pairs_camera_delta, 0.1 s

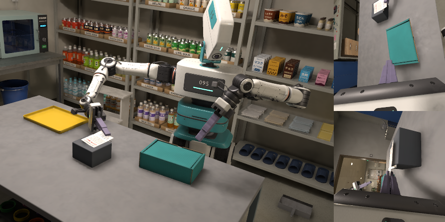R -259 102 1395, 51 52 -69, -18 85 50, 0. L 124 100 1225, -61 78 11, 34 13 93, 0. Base. Camera 718, 9 -92 -37

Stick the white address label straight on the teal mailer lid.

R: position x=+0 y=-4 z=-1 grip=-1 | L: position x=+0 y=+0 z=+0 rotation rx=+0.1 ry=+0.0 rz=+0.0 | base forward=+0 left=+0 turn_left=+0.0
